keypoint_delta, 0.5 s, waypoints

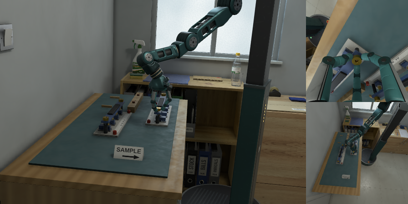R 46 459 1523, 0 100 1, -100 0 0, 27, tips 0 -21 152, 19 11 152, -19 11 152. Base. Camera 1409, 1 27 96, 100 -5 0

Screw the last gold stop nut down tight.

R499501500479499492522499507t500509497i489494495m511494495
